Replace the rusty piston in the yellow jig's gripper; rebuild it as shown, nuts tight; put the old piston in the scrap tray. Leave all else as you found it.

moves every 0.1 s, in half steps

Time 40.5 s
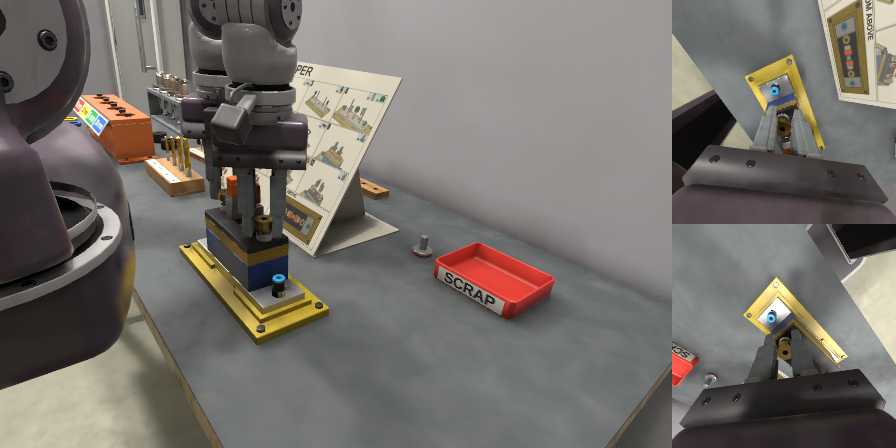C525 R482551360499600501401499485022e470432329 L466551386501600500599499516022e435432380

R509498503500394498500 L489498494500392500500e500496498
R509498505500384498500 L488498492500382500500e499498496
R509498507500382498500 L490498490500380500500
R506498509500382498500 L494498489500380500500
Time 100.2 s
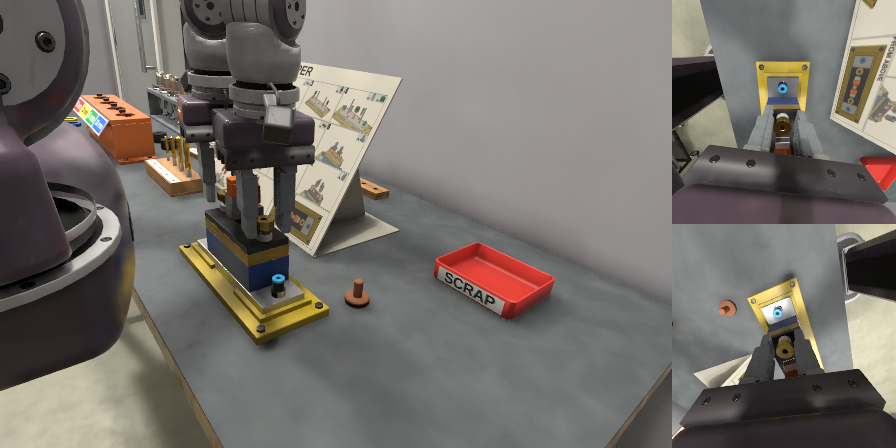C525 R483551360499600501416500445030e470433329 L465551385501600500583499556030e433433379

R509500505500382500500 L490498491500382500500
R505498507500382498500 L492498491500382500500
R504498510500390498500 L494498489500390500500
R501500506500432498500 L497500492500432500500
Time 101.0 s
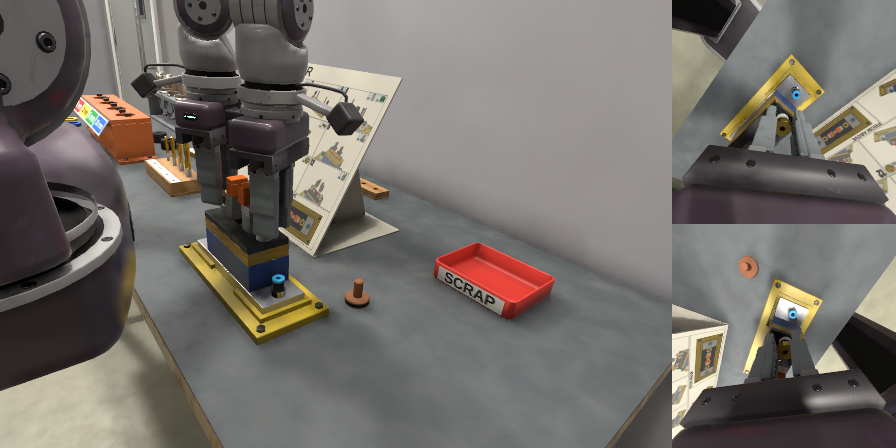C525 R484551361499600500460500408022e471434330 L464551384500600501538499593024e432432378

R492498491502606500500 L505498507500606500500
R490498491502616500500 L507498507500618500500
R489498494500618500500 L509498505500618500500
R487498496500620502500 L511498502500618500500
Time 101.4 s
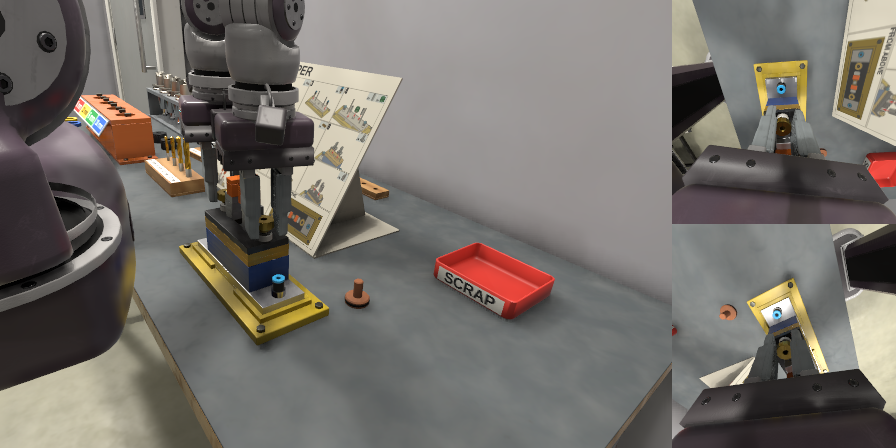C525 R483551360500600500404500471022e470433329 L466551385501600500595499531024e433433379

R487498498502612502500 L510498500500610500500
R492498499502570500500 L506498499500568500500
R496498499502518500510 L502498498500518500510
R500498500500478500508 L498498498500478500506
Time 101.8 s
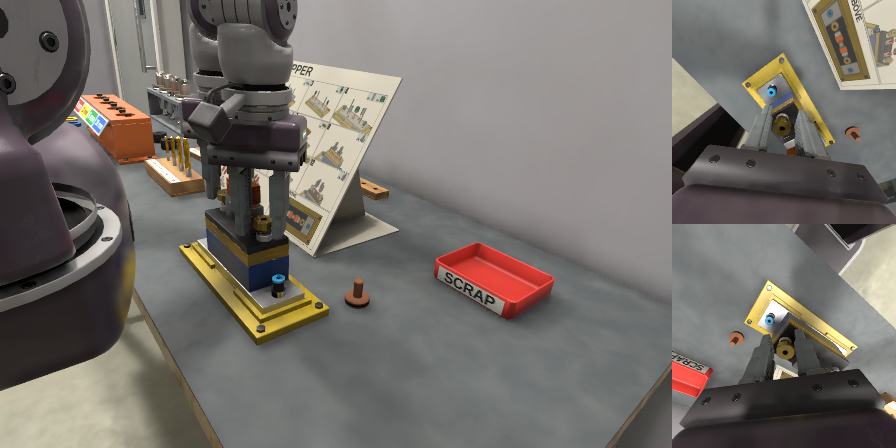C525 R482551360500600501401500512031e469433329 L467551385501600500600499491034e434433379

R504498499500448500500 L494498499500448500500
R506498501500416500500 L489500498500416500500
R509498503500392500500 L487500496500394500500
R509500505500384500500 L489498494500384500500
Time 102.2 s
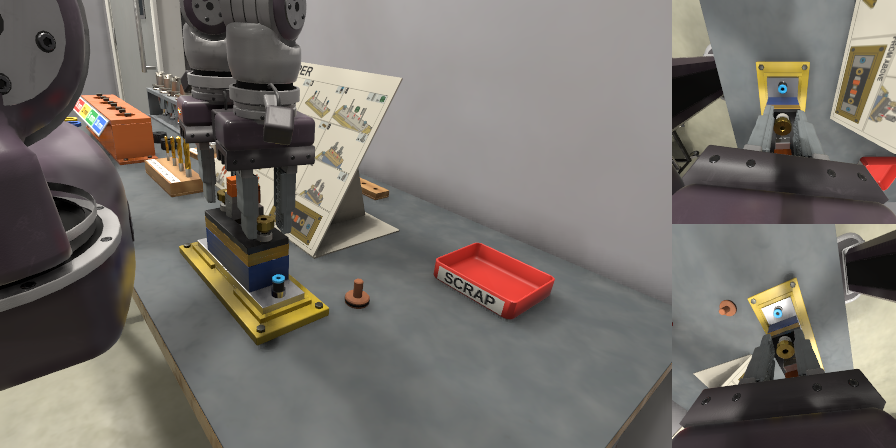C525 R483551360499600501416500445030e470433329 L465551385501600501583499556030e433433379

R507500505500384500500 L490498491500382500500
R505498507500382498500 L492498489500382500500
R504498510500390498500 L494500489500392500500
R501498506500432500500 L497500492500432500500
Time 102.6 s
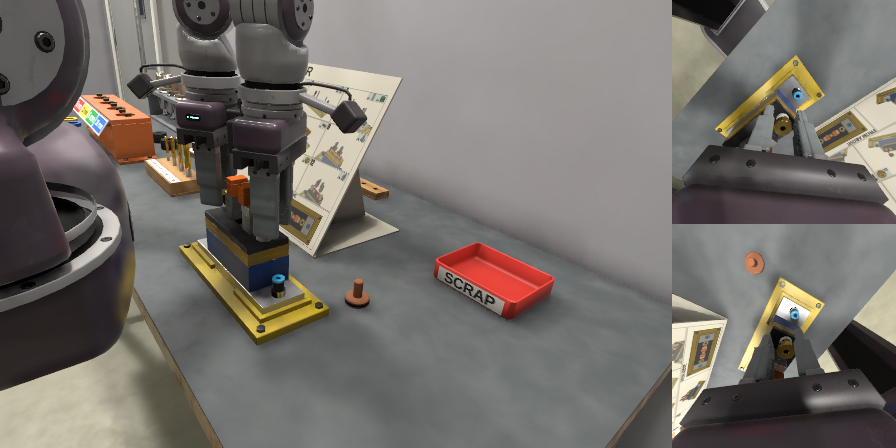C525 R484551362499600500477500403030e471434330 L464551383500600501521499598030e432432378

R500500500500480500470 L497498496500480500470
R499500496500522500500 L500498500500522500500
R497500494500554500500 L501500504500554500500
R494500491502586500500 L503500506500584500500
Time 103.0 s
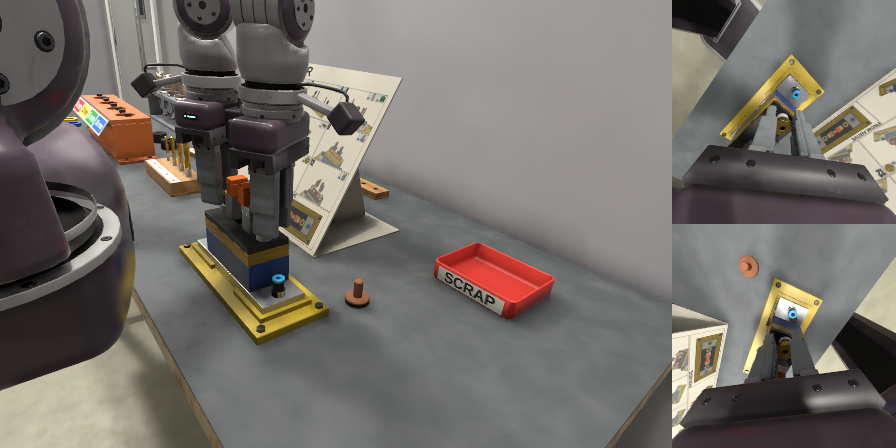C525 R484551361499600500460499408022e471434330 L464551384501600501538499593024e432432378

R492500491502608500500 L505500507500606500500
R490500491500616500500 L507500507500616500500
R489500494500618500500 L509500505500620502500
R487500496500620500500 L511500502500620502500
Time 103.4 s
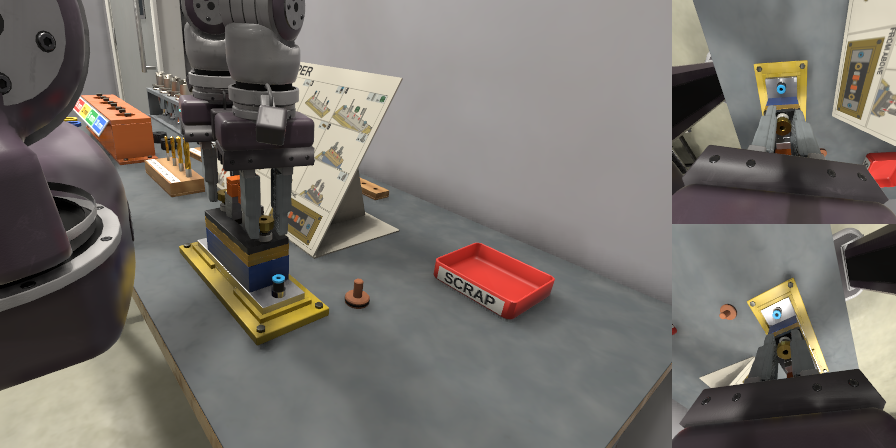C525 R483551360500600501408500460022e470433329 L465551385501600501591499541024e433433379

R487498498502612500500 L510500500500610500500
R492498499502572500500 L506500499500570500500
R496498499500522502510 L502500498500520500510
R500498500500478502508 L498500498500478500506
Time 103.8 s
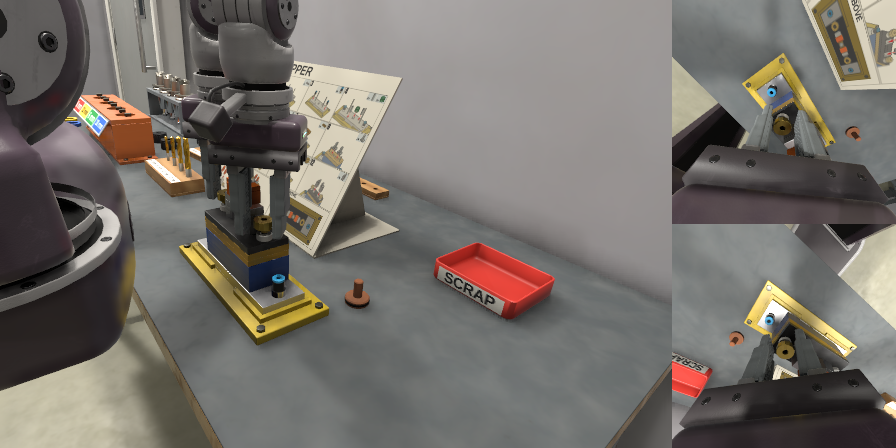C525 R481551360499600500400499509032e469433329 L467551385501600501600499493032e434433379

R504500499500448500500 L494500499500446500500
R506500499500418500500 L489498498500416500500
R509498503500394500500 L489498496500394500500
R509498505500384498500 L489498494500384500500
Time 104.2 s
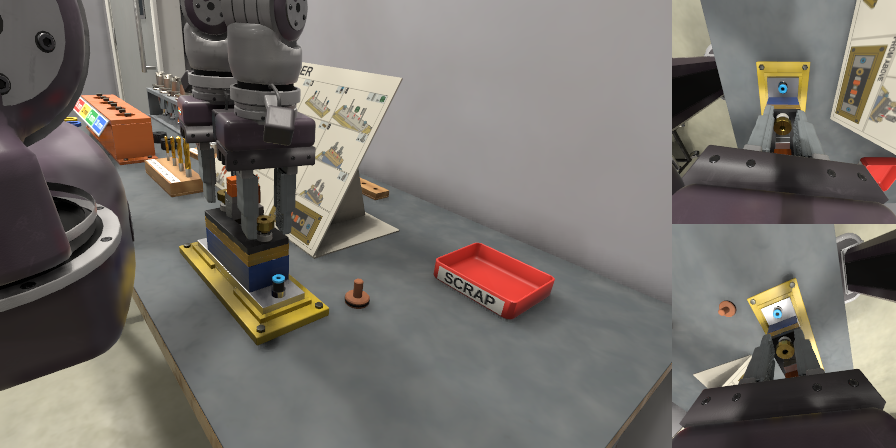C525 R483551360499600500416499445030e470433329 L465551385500600500582499557030e433433379

R507500507500382498500 L490498491500382500500
R505500507500382500500 L492500489500384500500
R503498508500390500500 L494500489500392500500
R501498506500432500500 L497498492500432500500
